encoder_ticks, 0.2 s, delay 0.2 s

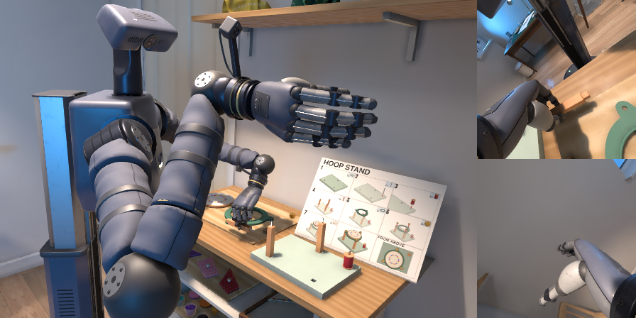R joints 33 66 14 142 14 -108 135, 428 -469 555, 99 -13 0, -13 -99 -7, 96, tips 15 -12 123, 21 106 124, 4 106 125, -13 107 122, -28 104 102. L joints 46 52 -63 106 98 -87 -92, 378 194 56, 6 0 -100, 75 67 4, 4, tips 15 -32 124, 16 -60 125, 6 -44 64, -10 -42 56, -22 -41 51. Torso joints 717. Base. Camera 227 -932 600, 11 96 -26, 99 -10 4
2426,2796,2212,3660,2211,820,3587,96,15,-12,123,21,106,124,4,106,125,-13,107,122,-28,104,102,2576,2637,1333,3255,3160,1062,998,4,15,-32,124,16,-60,125,6,-44,64,-10,-42,56,-22,-41,51,717,0,0,2048

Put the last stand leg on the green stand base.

2426,2796,2211,3659,2211,820,3588,96,15,-12,123,21,106,124,4,106,125,-13,107,122,-28,104,102,2567,2672,1364,3514,2976,1211,1283,0,17,-49,119,19,-44,119,6,-44,63,-11,-42,56,-22,-42,51,717,0,0,2048
